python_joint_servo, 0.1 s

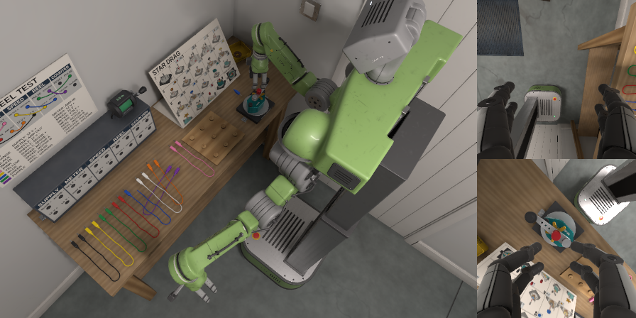R joints 2 -19 75 61 110 159 -27, 476 -206 188, 1 1 -100, -71 70 0, 44, tips 18 -30 146, 18 30 146, -18 30 147, -18 -30 147. L joints 79 -20 64 72 111 158 -148, 150 567 152, 0 0 -100, 100 0 0, 126, tips 18 74 147, 18 -74 147, -18 -74 147, -18 74 147. Torso joints 788. Base. Camera -26 639 1309, 26 -39 -88, -79 -62 4
right.servo_j([0.027, -0.330, 1.314, 1.063, 1.928, 2.781, -0.463])
right.gripper.move(0.044)
right.move_thumb(0.018, -0.030, 0.146)
right.move_index(0.018, 0.030, 0.146)
right.move_middle(-0.018, 0.030, 0.147)
right.move_ring(-0.018, -0.030, 0.147)
left.servo_j([1.388, -0.347, 1.116, 1.264, 1.945, 2.758, -2.585])
left.gripper.move(0.126)
left.move_thumb(0.018, 0.074, 0.147)
left.move_index(0.018, -0.074, 0.147)
left.move_middle(-0.018, -0.074, 0.147)
left.move_ring(-0.018, 0.074, 0.147)
torso.move(0.788)
base.move(0.000, 0.000, 0.000)

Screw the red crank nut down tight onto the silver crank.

right.servo_j([0.028, -0.357, 1.499, 0.923, 1.850, 2.864, -0.542])
right.gripper.move(0.059)
right.move_thumb(0.018, -0.040, 0.146)
right.move_index(0.018, 0.040, 0.146)
right.move_middle(-0.018, 0.040, 0.147)
right.move_ring(-0.018, -0.040, 0.147)
left.servo_j([1.387, -0.346, 1.116, 1.264, 1.945, 2.758, -2.584])
